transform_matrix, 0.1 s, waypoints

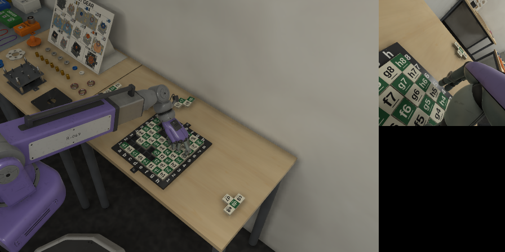R 543 -250 848, -15 3 -99, -19 -98 0, 70, tips 15 5 122, 24 90 123, 7 89 123, -9 30 75, -18 32 67. Base. Camera -172 -684 1907, 59 32 -74, 50 -87 2
matrix: 0.970 -0.194 -0.149 0.543 -0.192 -0.981 0.031 -0.250 -0.152 -0.002 -0.988 0.848; gripper: 0.070; thumb: 0.015 0.005 0.122; index: 0.024 0.090 0.123; middle: 0.007 0.089 0.123; ring: -0.009 0.030 0.075; little: -0.018 0.032 0.067
base: 0.000 0.000 0.000

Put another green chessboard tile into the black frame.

matrix: 0.969 -0.195 -0.152 0.514 -0.194 -0.981 0.022 -0.342 -0.153 0.008 -0.988 0.855; thumb: 0.015 0.004 0.122; ring: -0.009 0.031 0.077; little: -0.018 0.033 0.071
